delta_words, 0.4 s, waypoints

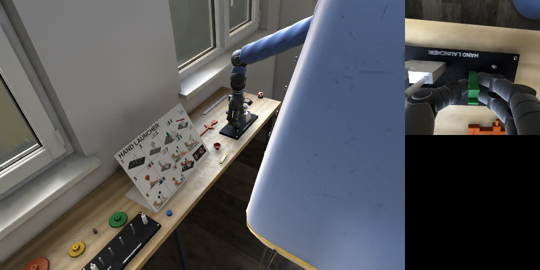R 117 894 1232, -4 100 -3, -57 -5 -82, 8, tips 0 -15 176, 15 15 178, -15 15 178. Base. Camera 1701, -5 62 78, 100 8 0

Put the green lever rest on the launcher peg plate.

R down 7 tipaway 0 close 8t500523489i500482492m500483493 B500500500
